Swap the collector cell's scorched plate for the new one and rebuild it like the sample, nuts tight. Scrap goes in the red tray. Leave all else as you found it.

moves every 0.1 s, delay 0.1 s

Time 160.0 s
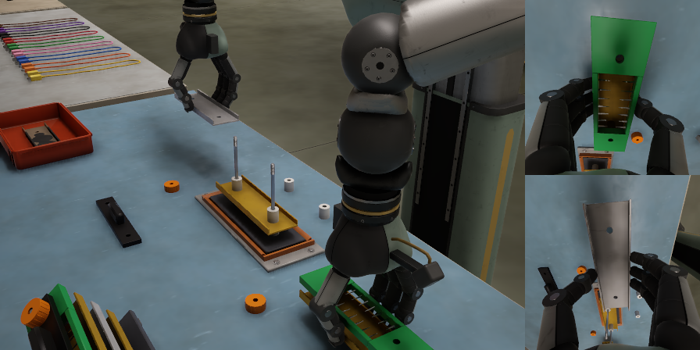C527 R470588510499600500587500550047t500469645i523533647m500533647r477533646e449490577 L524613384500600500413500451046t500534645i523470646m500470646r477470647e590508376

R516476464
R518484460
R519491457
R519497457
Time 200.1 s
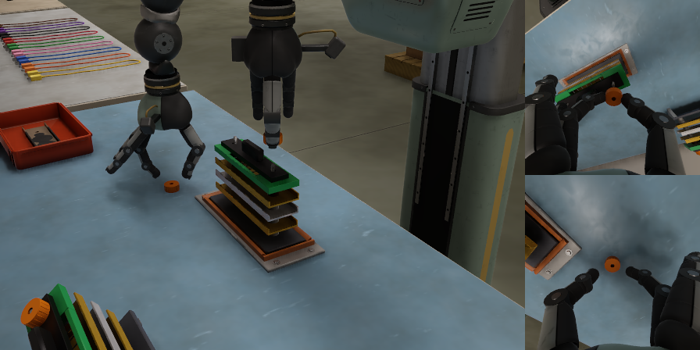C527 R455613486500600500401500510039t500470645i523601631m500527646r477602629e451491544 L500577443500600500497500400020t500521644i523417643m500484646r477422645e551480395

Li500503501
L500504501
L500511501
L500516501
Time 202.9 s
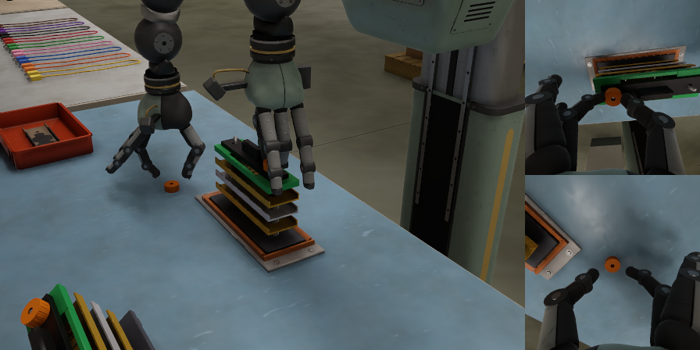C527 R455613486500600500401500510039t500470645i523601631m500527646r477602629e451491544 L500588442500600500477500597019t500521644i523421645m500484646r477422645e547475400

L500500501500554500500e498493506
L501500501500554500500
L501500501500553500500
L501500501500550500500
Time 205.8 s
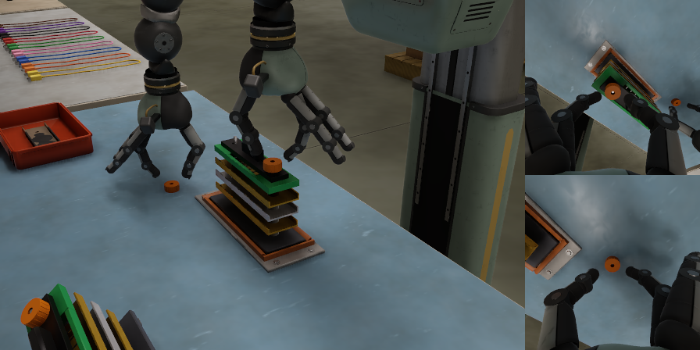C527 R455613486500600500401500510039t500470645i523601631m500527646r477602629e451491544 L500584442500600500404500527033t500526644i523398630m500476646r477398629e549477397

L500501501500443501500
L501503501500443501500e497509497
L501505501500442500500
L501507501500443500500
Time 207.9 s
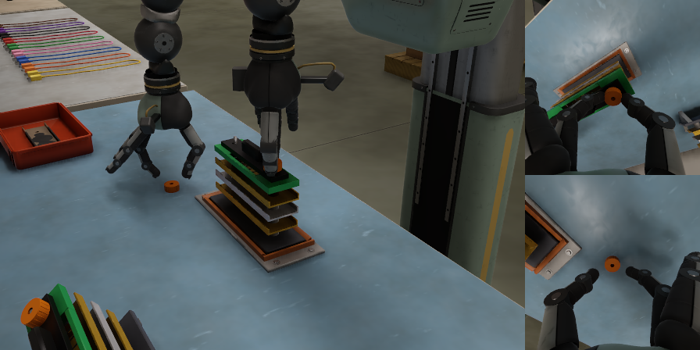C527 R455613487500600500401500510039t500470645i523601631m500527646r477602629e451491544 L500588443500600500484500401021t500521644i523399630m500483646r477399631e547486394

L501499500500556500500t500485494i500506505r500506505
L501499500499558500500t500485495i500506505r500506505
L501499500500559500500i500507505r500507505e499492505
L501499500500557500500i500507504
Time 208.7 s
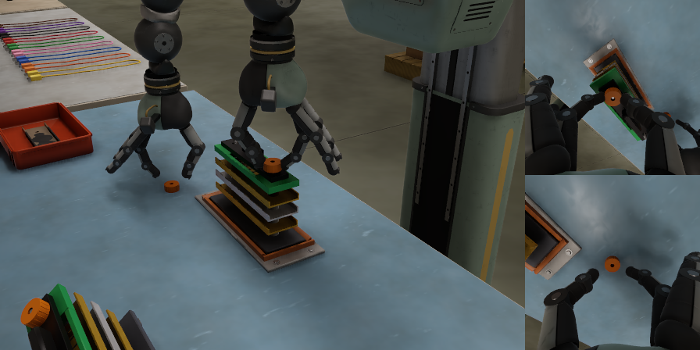C527 R455613486500600500401500510039t500470645i523601631m500527646r477602629e451491544 L500588442500600500404500526019t500520644i523414641m500483646r477411640e547479397

L501499501500558500500i500507503r500501500e499492506
L501499501499559500500
L501499501499558500500r500501500
L501499500500557500500r500504502e499493506
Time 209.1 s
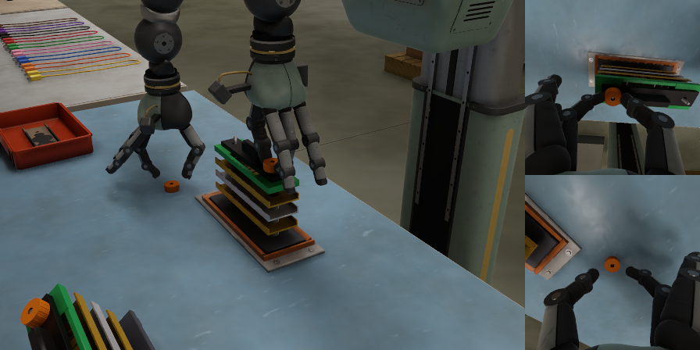C527 R455613486500600500401500510039t500470645i523601631m500527646r477602629e451491544 L500588442500600500459500591019t500520644i523422645m500483646r477414642e547475400

L501499500500557500500e500501500
L501499501500558500500r500505502
L501499500500558499500
L501499501500555500500r500503501
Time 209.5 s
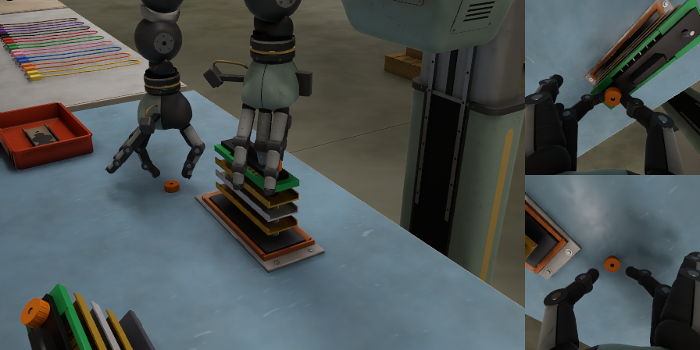C527 R455613487500600500401500510039t500470645i523601631m500527646r477602629e451491544 L500588442500600500543500590019t500520644i523423645m500483646r477418643e547474400

L501499501500534500500r500503501
hold
hold
hold
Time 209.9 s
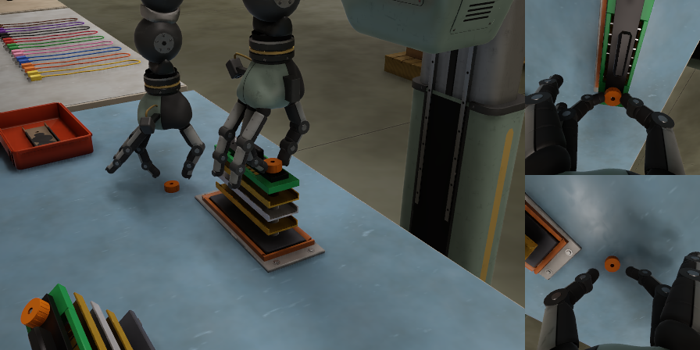C527 R455613487500600500401500510039t500470645i523601631m500527646r477602629e451491544 L500588442500600500583500556019t500520644i523423645m500483646r477422645e547473401

hold
hold
L502499500e499497503
Le499497503
hold
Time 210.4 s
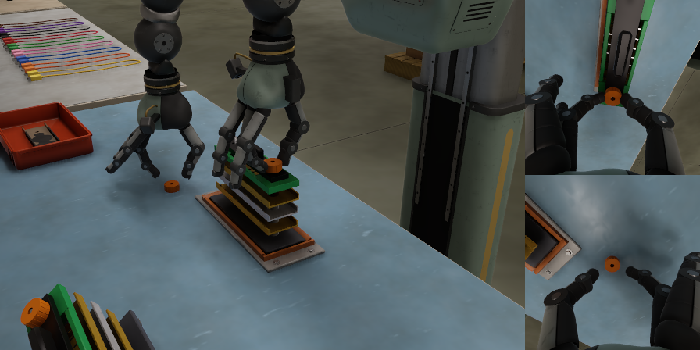C527 R455613486500600500401500510039t500470645i523601631m500527646r477602629e451491544 L500588442500600500582500557019t500520644i523423645m500483646r477422645e547472402

hold
Lt500489496m500517493
Lt500496499m500506498
Lt500501500m500500501
Lm500499500
L501500500500499500500t500501500
L501500500500498500500t500501500m500500499
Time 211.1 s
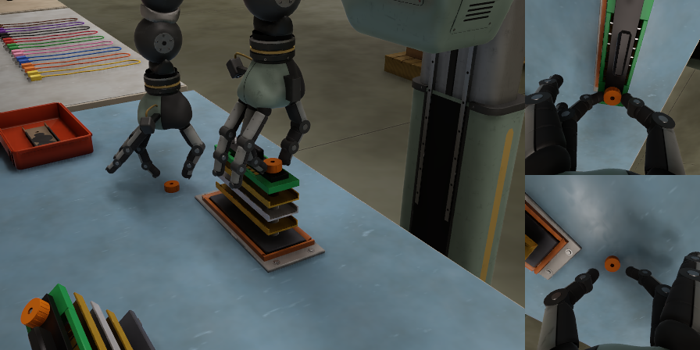C527 R455613487500600500401500510039t500470645i523601631m500527646r477602629e451491544 L500588442500600500582500557023t500521644i523423645m500480647r477422645e547472402

L501498500500490500500t500503500i500498499m500498500r500498499
L501496501500479500500t500505500m500496500
L501494501500463501500t500504500
L501491501500450501500t500502500i500493497r500493497
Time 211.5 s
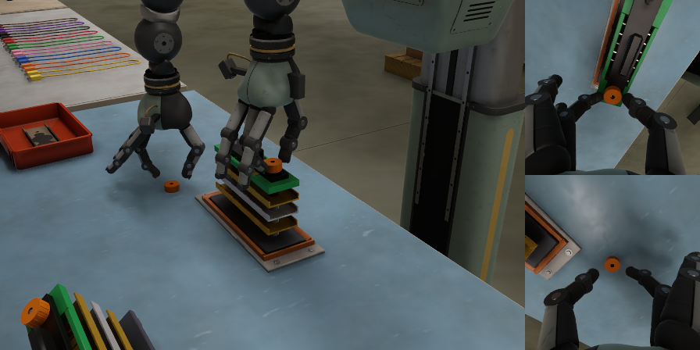C527 R455613486500600500401500510039t500470645i523601631m500527646r477602629e451491544 L500587442500600500567499574029t500524645i523422644m500478646r477421644e547472401

L501491501500444500500i500488494r500485492e502503497
L501493501500444500500i500483490m500499500r500484490e500503498
L500496501500443500500i500484490r500486490e499506496
L501499501500442500500t500501500i500489492r500490492e499508495
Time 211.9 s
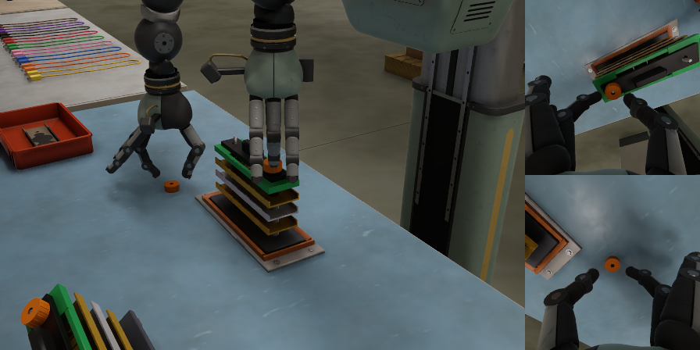C527 R455613486500600500401500510039t500470645i523601631m500527646r477602629e451491544 L500584442500600500490500600032t500526645i523408637m500476646r477407636e549474399

L501500501500442500500i500493494
L501499501500444500500r500496497
L501499501500443500500e499507496
L501500501500443501500
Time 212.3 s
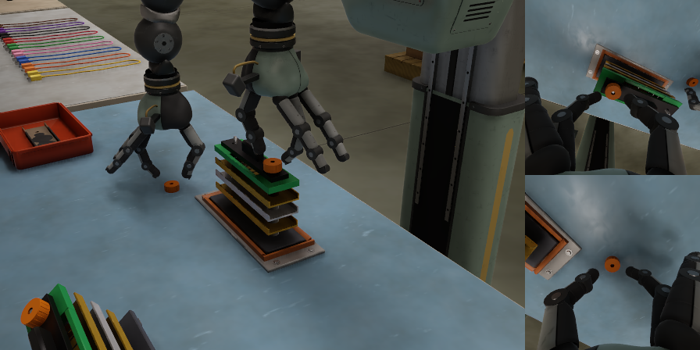C527 R455613486500600500401500510039t500470645i523601631m500527646r477602629e451491544 L500584442500600500418500557033t500526645i523399630m500476646r477398630e549478397

L501499501500443501500
L501500501500443500500e498507497
L500501501500442500500i500499500
L500503501500443500500
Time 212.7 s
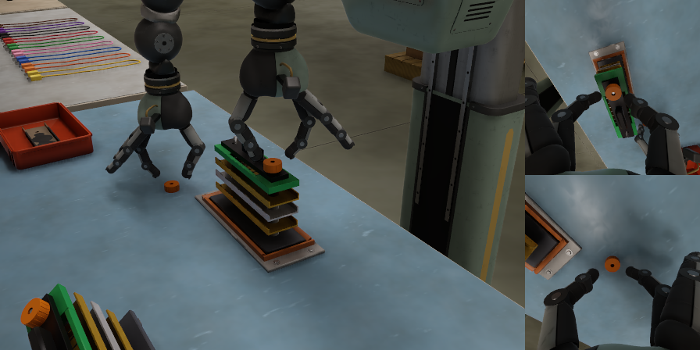C527 R455613486500600500401500510039t500470645i523601631m500527646r477602629e451491544 L500584442500600500404500474033t500526645i523398629m500476646r477398629e549481395

L501506501500442500500e496511497
L501507501500443500500e496510498
L501506501500442500500e496511497
L500504501500446501500e497510497
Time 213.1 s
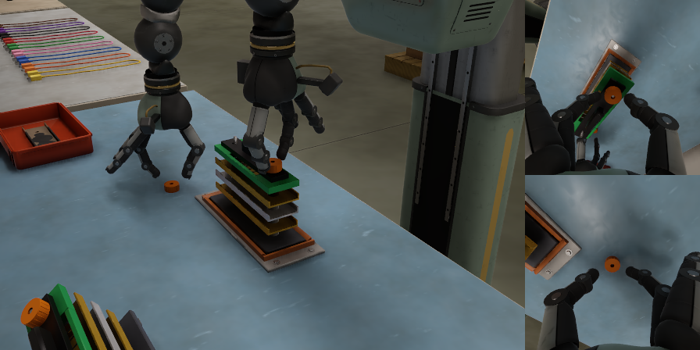C527 R455613486500600500401500510039t500470645i523601631m500527646r477602629e451491544 L500587442500600500458500409033t500526645i523397629m500476646r477398629e548485394

L501502501500467501500
hold
L501500500
hold
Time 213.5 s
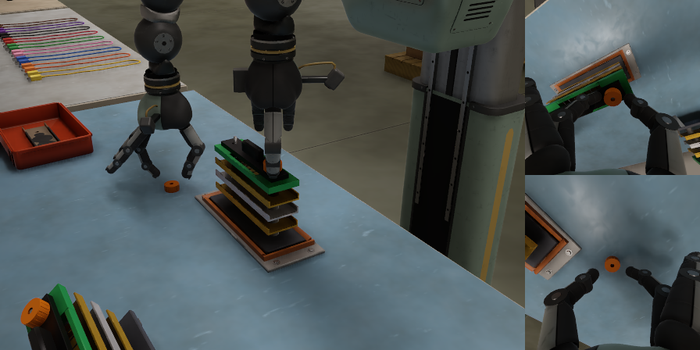C527 R455613486500600500401500510039t500470645i523601631m500527646r477602629e451491544 L500588442500600500497500400033t500526645i523397629m500476646r477398629e547488393

Lt500499500m500501500
Lt500496500m500505500
L500499501500501500500
Lt500496500m500505500
Lt500496500m500505500
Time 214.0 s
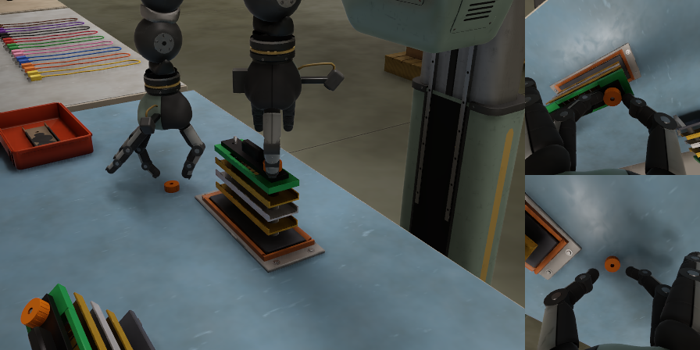C527 R455613486500600500401500510039t500470645i523601631m500527646r477602629e451491544 L500588442500600500496500400026t500523645i523397629m500480647r477398629e547488393

Lt500496500m500501500
L501499501500501500500t500500501m500501499
L501499501500507500500t500495498i500502502m500510496r500502502
L501499501500517500500t500489496i500505505m500520493r500506505
L501500501500534500500t500484494i500506505m500524490r500506505
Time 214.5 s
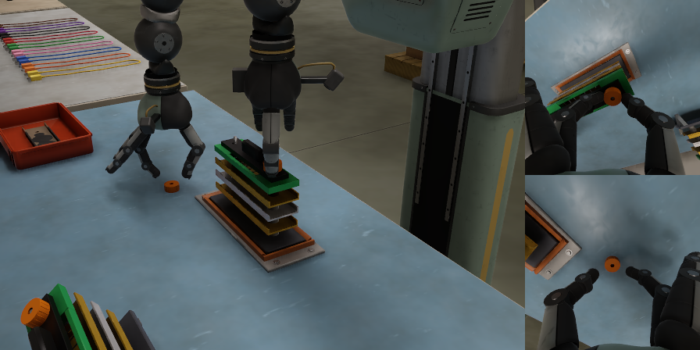C527 R455613486500600500401500510039t500470645i523601631m500527646r477602629e451491544 L500588442500600500492500400023t500522645i523397629m500481646r477398630e547488393

L501499500500549500500i500507505r500506505e500492504
L501499500500556500500i500506505m500523490r500506505
L501499500499558500500t500485494i500507505r500507505
L501499500499558500500i500507504r500507505
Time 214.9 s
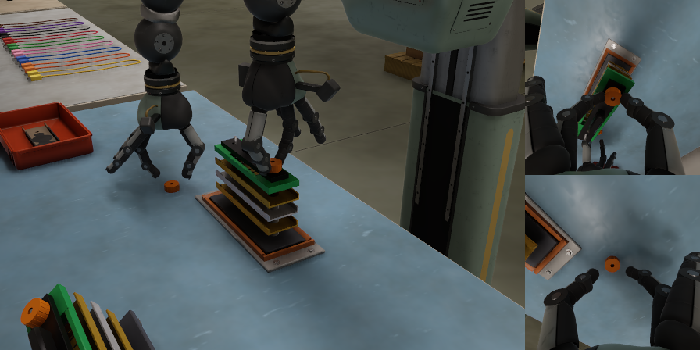C527 R455613487500600500401500510039t500470645i523601631m500527646r477602629e451491544 L500588442500600501432500426019t500520644i523405635m500483646r477405636e547485394

L501499500500558500500i500506504e499492505
L501499500500559500500i500507504r500505503
L501499500499559500500i500507504r500503502
L501499500499558500500e498493505
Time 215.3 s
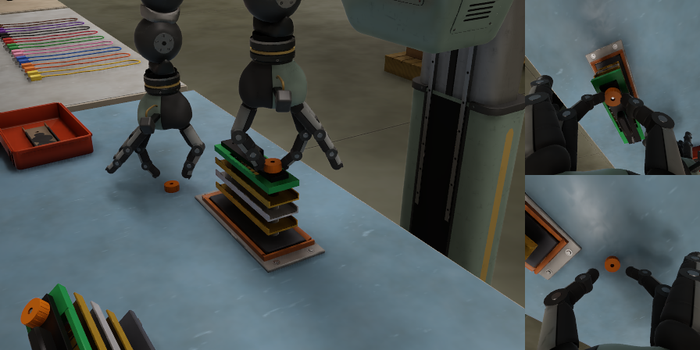C527 R455613487500600500401500510039t500470645i523601631m500527646r477602629e451491544 L500588442500600500400500505019t500520644i523413641m500483646r477412640e547482396

L501499500500558500500i500504502r500502501
L501499500500559500500i500504502r500501500e499492506
L501499500500559500500
L501499501500557500500r500502501
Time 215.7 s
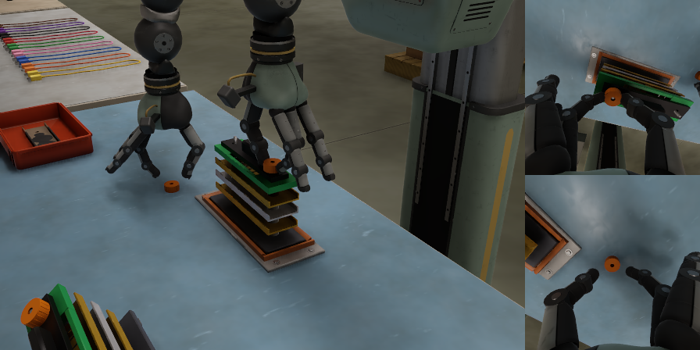C527 R455613487500600500401500510039t500470645i523601631m500527646r477602629e451491544 L500588442500600500440500580019t500520644i523419644m500483646r477415642e547478398

L501499501500558500500r500504502e498492506
L501499501500558500500
L501499501500558500500
L501499501500558500500i500501500r500503501e499492507
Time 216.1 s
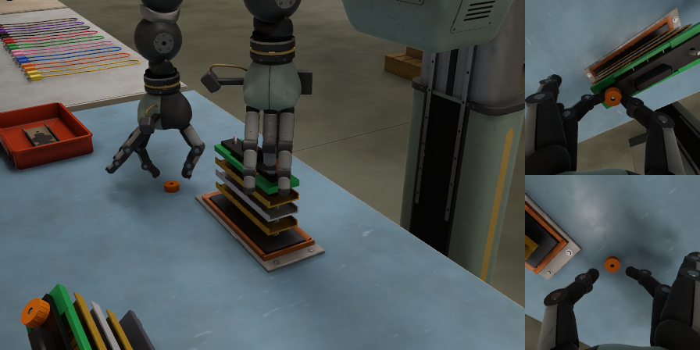C527 R455613486500600500401500510039t500470645i523601631m500527646r477602629e451491544 L500588442500600500523500597019t500520644i523421645m500483646r477418643e547475400

L501499501499554500500
L501499501499534500500
Lr500502501
hold
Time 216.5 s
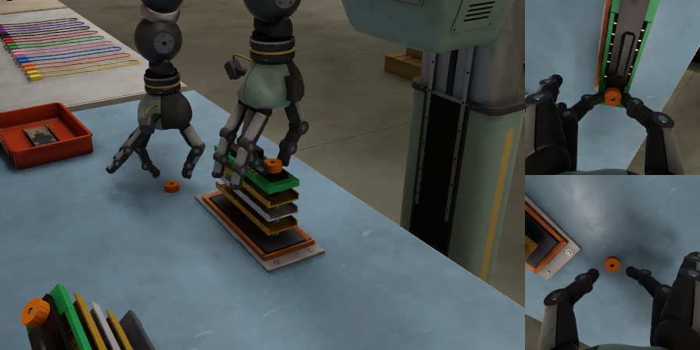C527 R455613487500600500401500510039t500470645i523601631m500527646r477602629e451491544 L500588442500600500582500558019t500520644i523422645m500483646r477421645e547472403

L501499500500500500500
hold
hold
L501499500500499500500t500489496m500517493
Lt500496499m500506498
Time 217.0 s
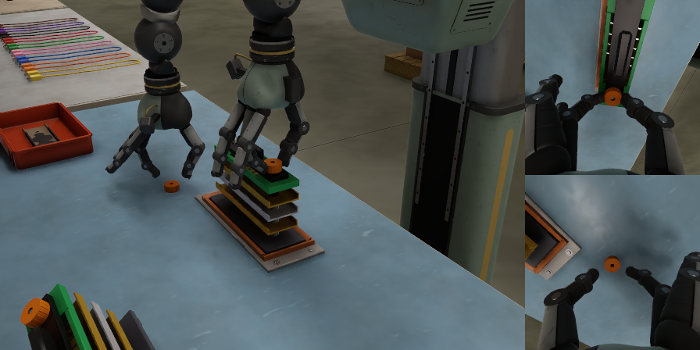C527 R455613487500600500401500510039t500470645i523601631m500527646r477602629e451491544 L500588442500600500583500556019t500520644i523422645m500483646r477422645e547472403

Lt500501500m500499500
hold
Lt500501500
L501499501500498500500m500499500
L501498501500490500500t500503500m500498500
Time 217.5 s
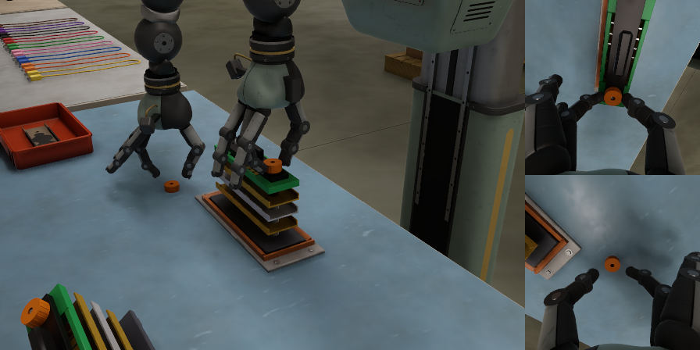C527 R455613487500600500401500510039t500470645i523601631m500527646r477602629e451491544 L500588442500600500582500557024t500522645i523422645m500481646r477422645e547472403

L501497501500479500500t500504500m500496500
L501494500500464500500
L501491500500450501500t500502500i500491495m500497500r500491495e504503495
L501491501500444501500i500484491r500485491e503503496
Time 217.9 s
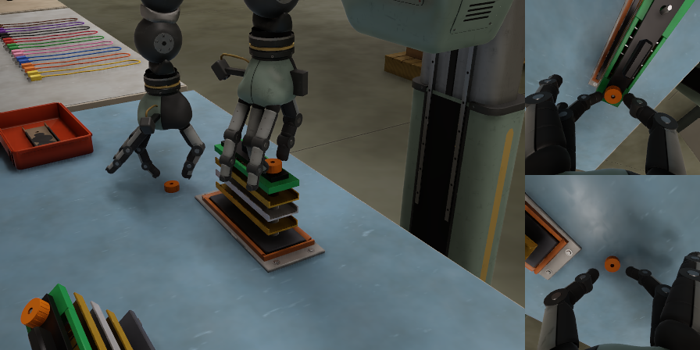C527 R455613486500600500401500510039t500470645i523601631m500527646r477602629e451491544 L500586442500600500551500586031t500525645i523422645m500477646r477422645e547473401

L501493501500443500500i500483490r500481488e501505496
L501496501501442500500i500485490m500499500r500484490e500507496
L501498501500443501500i500490493r500489492
L501500501500444500500i500494495
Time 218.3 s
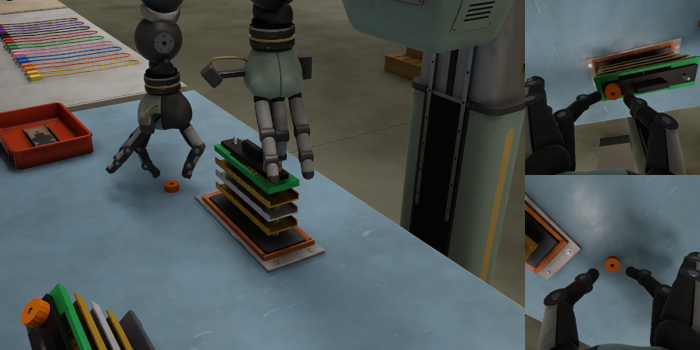C527 R455613486500600500401500510039t500470645i523601631m500527646r477602629e451491544 L500584442500600500468500595032t500526645i523402633m500476647r477402633e549474399

L501500501500443500500i500497497r500497497
L501499501500443500500i500498498e499507497
L501499501500442501500i500496497
L501499501500443501500i500497497
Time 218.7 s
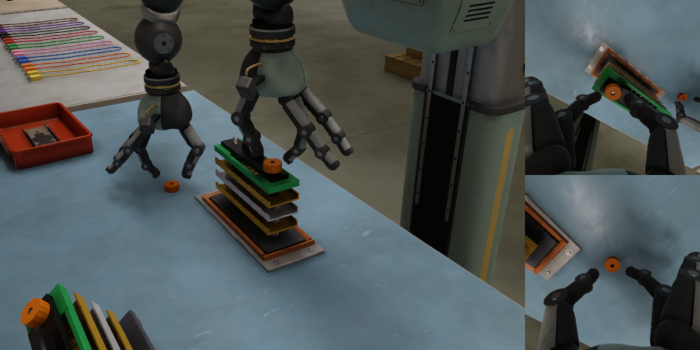C527 R455613486500600500401500510039t500470645i523601631m500527646r477602629e451491544 L500584442500600500407500537033t500526645i523400632m500476647r477398629e549478397

L501500501500443500500e497507497
L501502501500442500500
L500503501500442500500
L501506501500442500500e497511496
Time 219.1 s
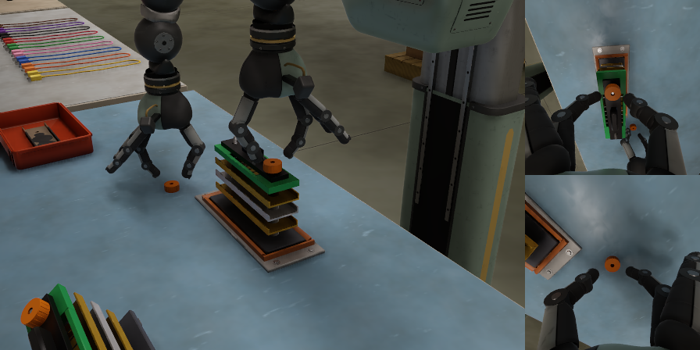C527 R455613486500600500401500510039t500470645i523601631m500527646r477602629e451491544 L500585442500600500411500454033t500526645i523398629m500476647r477398629e548481395

L500506501500443500500e496510498
L501506501500444500500e496510498
L501505501500447501500e498510497
L501503501500466501500
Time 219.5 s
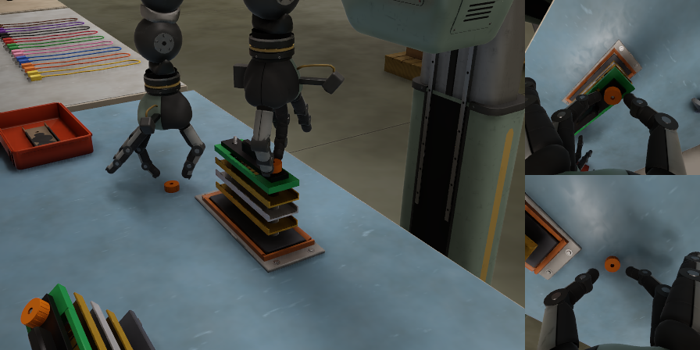C527 R455613486500600500401500510039t500470645i523601631m500527646r477602629e451491544 L500588442500600500477500403033t500526645i523398629m500476647r477398629e547486394

L501500501500488500500
hold
hold
Lt500499500m500502500
L500499501500501500500t500495500m500505500
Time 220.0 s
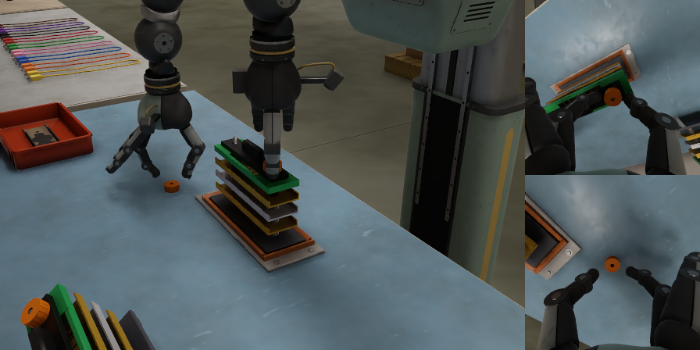C527 R455613487500600500401500510039t500470645i523601631m500527646r477602629e451491544 L500588442500600500497500400033t500526645i523398629m500476647r477398629e547487393

hold
Lt500495500m500505500
Lt500500501m500505500
L501499501500501500500t500501500m500502500
L501499501500507500500t500494498i500502502m500508497r500501501
